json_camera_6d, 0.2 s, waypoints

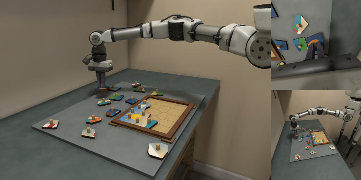R -167 -27 964, 1 94 35, -93 -12 34, 10. Base. Camera 390, -1 -94 -35
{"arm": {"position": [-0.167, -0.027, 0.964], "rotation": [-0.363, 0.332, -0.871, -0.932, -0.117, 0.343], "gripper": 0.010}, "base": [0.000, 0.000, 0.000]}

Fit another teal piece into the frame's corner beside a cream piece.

{"arm": {"position": [-0.136, -0.018, 0.926], "rotation": [-0.204, 0.346, -0.916, -0.979, -0.061, 0.195], "gripper": 0.000}, "base": [0.000, 0.000, 0.000]}
